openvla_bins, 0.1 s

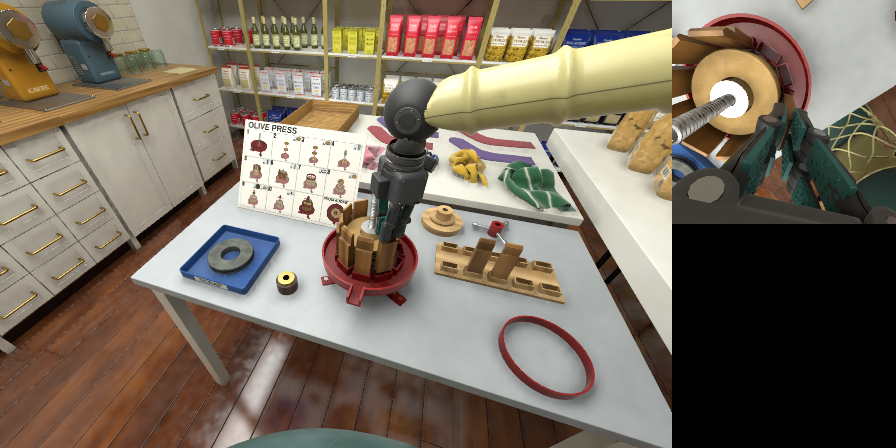R 109 10 555, -2 75 66, 31 63 -71, 8. Head 11 40. Camera 1353, 0 -77 -64

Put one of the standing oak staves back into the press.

128 130 130 128 128 128 1 128 128
